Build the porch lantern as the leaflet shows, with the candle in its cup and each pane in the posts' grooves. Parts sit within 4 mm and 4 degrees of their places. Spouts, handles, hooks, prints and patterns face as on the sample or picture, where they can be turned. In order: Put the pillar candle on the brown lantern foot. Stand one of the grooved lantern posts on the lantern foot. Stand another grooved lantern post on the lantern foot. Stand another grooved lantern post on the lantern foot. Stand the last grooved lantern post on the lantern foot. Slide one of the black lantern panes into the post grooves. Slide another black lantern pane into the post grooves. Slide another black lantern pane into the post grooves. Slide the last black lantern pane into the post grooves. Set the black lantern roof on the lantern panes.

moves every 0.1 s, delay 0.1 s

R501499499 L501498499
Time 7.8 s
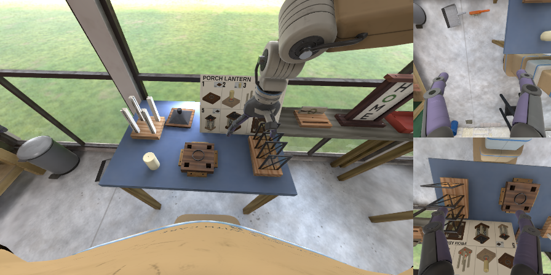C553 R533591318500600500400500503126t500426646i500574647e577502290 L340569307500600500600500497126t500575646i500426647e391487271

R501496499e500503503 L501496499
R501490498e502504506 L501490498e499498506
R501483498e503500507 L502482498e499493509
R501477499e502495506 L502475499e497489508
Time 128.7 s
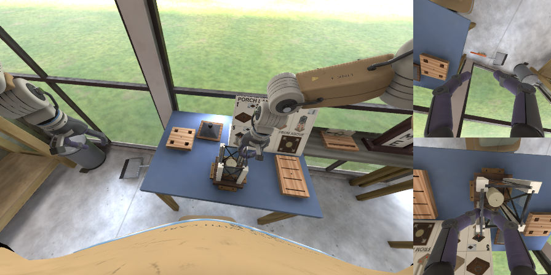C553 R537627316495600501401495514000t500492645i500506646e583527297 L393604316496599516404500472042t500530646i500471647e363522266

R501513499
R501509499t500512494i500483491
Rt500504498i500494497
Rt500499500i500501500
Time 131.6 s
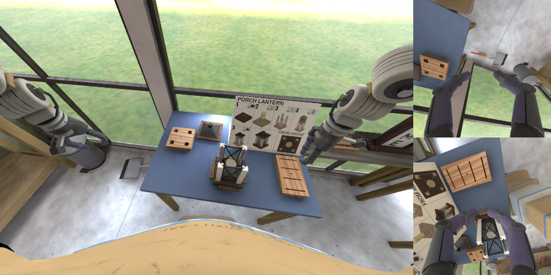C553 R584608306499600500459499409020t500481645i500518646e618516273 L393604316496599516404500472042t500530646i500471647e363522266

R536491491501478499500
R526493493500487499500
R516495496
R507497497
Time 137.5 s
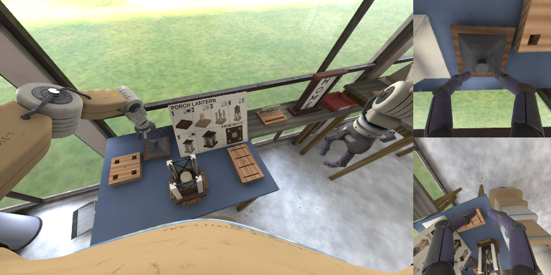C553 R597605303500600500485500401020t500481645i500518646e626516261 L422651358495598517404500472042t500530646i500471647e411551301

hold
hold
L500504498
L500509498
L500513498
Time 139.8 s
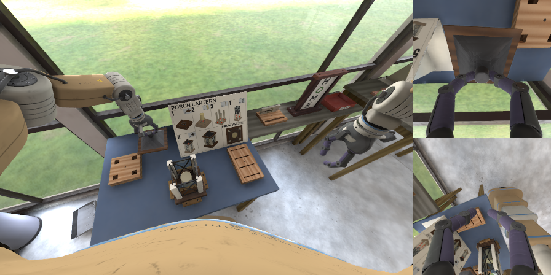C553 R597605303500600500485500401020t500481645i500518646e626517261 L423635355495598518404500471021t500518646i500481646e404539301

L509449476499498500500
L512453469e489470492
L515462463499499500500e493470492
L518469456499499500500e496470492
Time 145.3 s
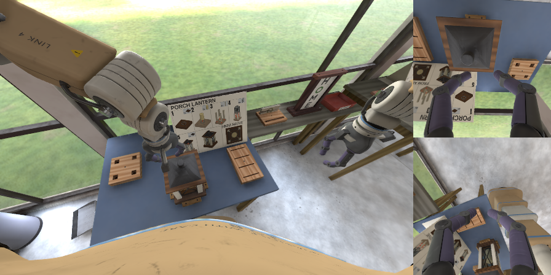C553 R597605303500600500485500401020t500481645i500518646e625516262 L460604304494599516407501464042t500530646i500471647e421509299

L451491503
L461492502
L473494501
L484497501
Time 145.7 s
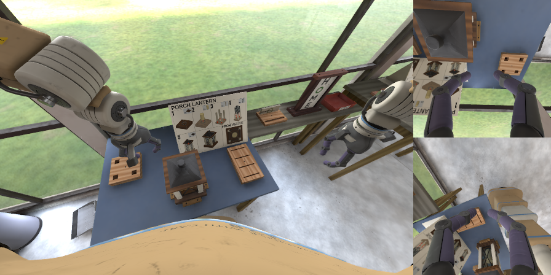C553 R597605303500600500485500401020t500481645i500518646e626517262 L443601306494599516407501464042t500530646i500471647e401507293

L492499500
hold
L499498499500499500500
hold
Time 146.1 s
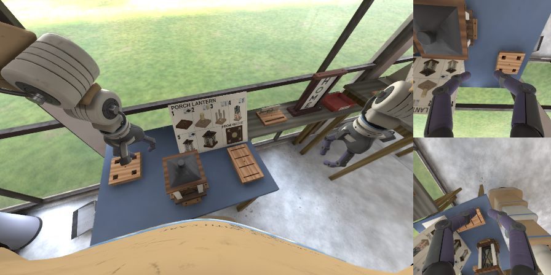C553 R597605303500600500485500401020t500481645i500518646e626517262 L440600306494599516407500463042t500530646i500471647e397507292

hold
hold
hold
hold
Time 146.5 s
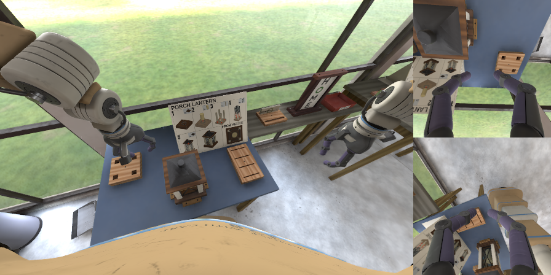C553 R597605303500600500485500401020t500481645i500518646e626517262 L440600307494599516407500463042t500530646i500471647e397507292

hold
hold
hold
hold
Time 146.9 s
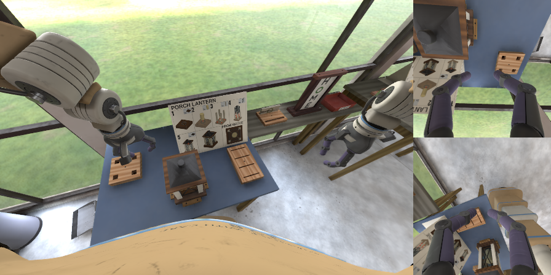C553 R597605303500600500485500401020t500481645i500518646e626516262 L440600307494599516407500463042t500530646i500471647e397507292

done
